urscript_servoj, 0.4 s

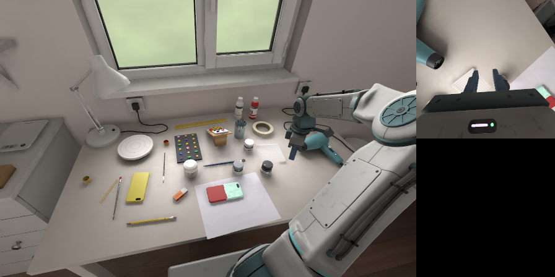R joints 75 37 52 103 -39 61 -54, 447 -311 861, -6 -6 -100, -74 67 1, 32. Torso joints 403. Base. Head -11 42. Camera 5 134 1421, 72 -14 -67, -20 -98 0
servoj([1.3021, 0.6450, 0.9153, 1.7918, -0.6753, 1.0609, -0.9484])
rq_move(180)
set_torso([0.403])
set_base([0.000, 0.000, 0.0000])
set_head([-0.1967, 0.7396])

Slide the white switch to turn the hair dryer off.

servoj([1.3146, 0.8037, 0.8554, 1.4612, -0.6195, 1.1608, -0.9502])
rq_move(215)
set_base([0.000, 0.000, 0.0003])
